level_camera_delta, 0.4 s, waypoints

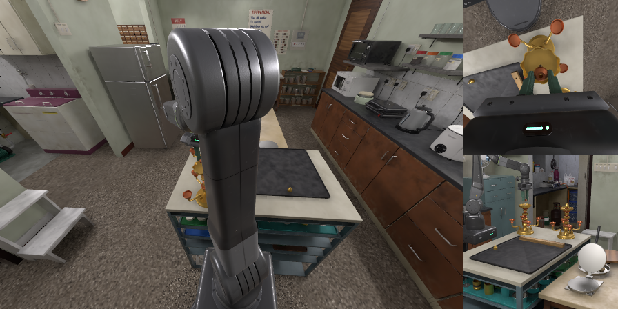R -123 418 511, 0 100 0, -97 0 24, 27. Base. Camera 679, 0 61 79, 100 0 0

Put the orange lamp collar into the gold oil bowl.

R500526500500500500473
